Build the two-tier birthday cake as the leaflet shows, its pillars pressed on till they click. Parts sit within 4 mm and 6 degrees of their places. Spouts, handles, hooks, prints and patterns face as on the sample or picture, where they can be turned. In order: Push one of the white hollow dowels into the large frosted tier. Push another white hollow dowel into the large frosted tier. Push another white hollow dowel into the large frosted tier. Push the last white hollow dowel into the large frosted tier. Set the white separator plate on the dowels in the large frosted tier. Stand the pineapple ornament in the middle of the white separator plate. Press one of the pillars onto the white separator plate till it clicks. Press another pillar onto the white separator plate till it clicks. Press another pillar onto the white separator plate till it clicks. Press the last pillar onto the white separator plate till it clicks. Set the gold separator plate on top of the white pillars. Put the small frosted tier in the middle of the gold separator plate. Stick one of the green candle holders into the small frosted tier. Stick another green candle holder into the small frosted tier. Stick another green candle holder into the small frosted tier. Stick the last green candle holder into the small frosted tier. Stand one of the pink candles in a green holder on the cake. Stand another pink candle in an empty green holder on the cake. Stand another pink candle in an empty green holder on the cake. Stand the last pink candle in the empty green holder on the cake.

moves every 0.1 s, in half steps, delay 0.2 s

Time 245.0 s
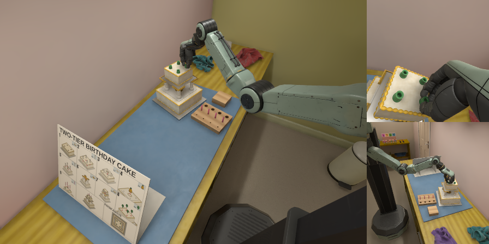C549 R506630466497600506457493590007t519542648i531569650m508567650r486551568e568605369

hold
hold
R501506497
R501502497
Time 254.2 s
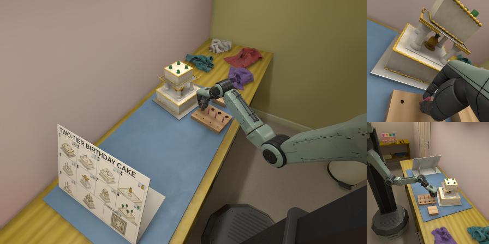C549 R529681436498600504457496590000t520544648i522567650m508552586r487549577e590641336

Rt501506499m500500496r500500497
R500496500t501507498i501492498m500500497r500501497
R500480500t502512496i502488496m500501497r500501497
R500462500i502487496m500501497r500501497
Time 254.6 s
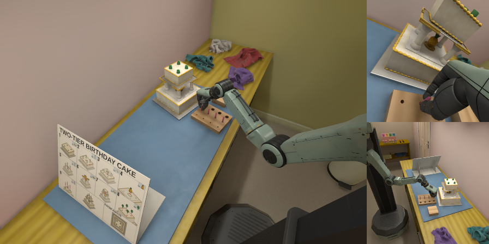C549 R529681436498600504457496590000t519545648i522567650m508552582r487549573e590641336

R499446498504500501500t501512496m500501497r500501497
R497436497506500500500m500501497
R492420501510500498500r500501498
R488404509513500500500
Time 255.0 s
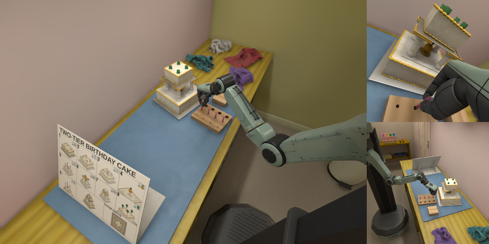C549 R529672436498600506457493590000t520545648i522567650m508553578r487550569e590641336

R482398515513500500500
R478398521511502500500
R474400527509502501500
R471404530506500500500
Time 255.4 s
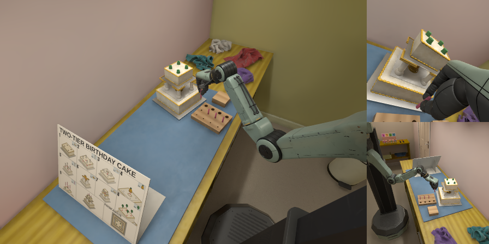C549 R526654438498599514457486589000t519545648i522567650m508554576r487551568e586638339

R464408535504500499500
R457410539502500499500
R448416545
R441426547
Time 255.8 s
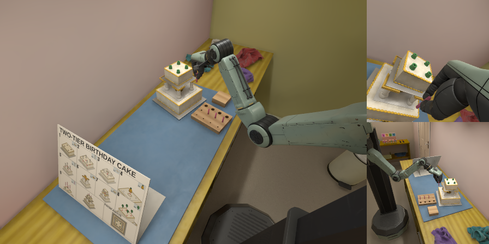C549 R518630446498598520458481589000t519545648i522567650m508554576r487551568e578629350

R432438548496500501500
R425454546494500500500
R432474540491500499500
R438492533490498502500t502512496m500500499r499501500
